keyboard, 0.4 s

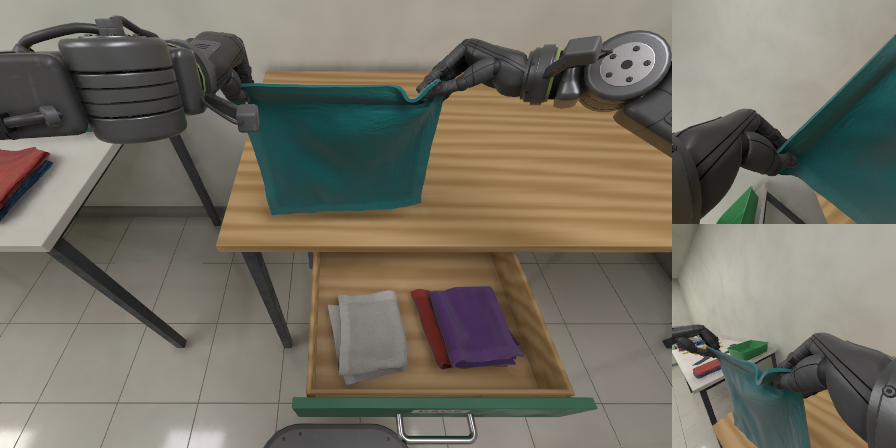R 125 223 401, -84 54 -9, -30 -31 90, 0, tips 12 37 105, 19 44 106, 3 42 108, -11 38 102, -22 39 91. L -124 222 399, 4 85 53, -15 53 -83, 0, tips 13 -31 105, 18 -44 106, 5 -41 105, -10 -38 102, -24 -40 92. Base. Head 0 52. Camera 1319, 0 79 61, 100 0 0

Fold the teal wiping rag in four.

-
